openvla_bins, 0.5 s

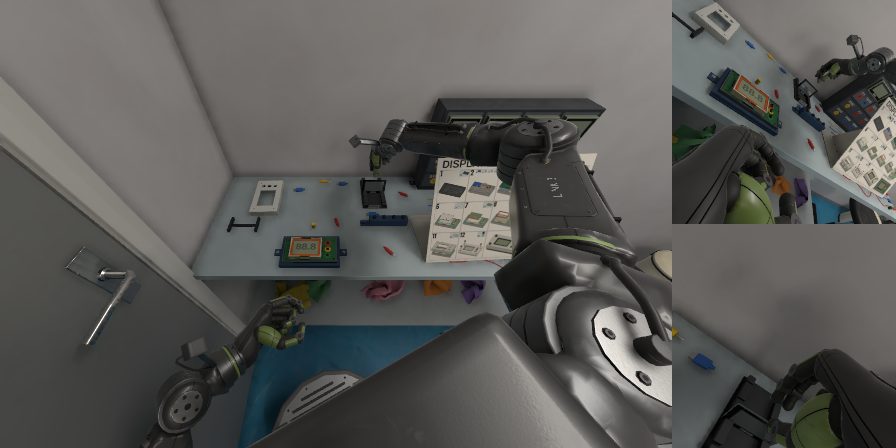R 137 -188 799, 0 61 79, 0 -79 61, 14, tips 15 32 124, 24 61 125, 6 61 125, -10 40 66, -21 39 60. L -60 193 467, 97 1 24, 20 56 -80, 10, tips 17 -29 106, 18 -65 108, 6 -43 74, -10 -40 66, -21 -39 60. Base. Head -25 49. Camera 596, 0 -65 -76

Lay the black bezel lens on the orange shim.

128 146 149 128 125 125 38 128 128 128 128 128 128 128 128 128 128 128 128 128 128 128 128 128 128 128 128 128 27 128 128 128 128 128 128 128 128 128 128 128 128 128 128 128 128 128 128 128 128
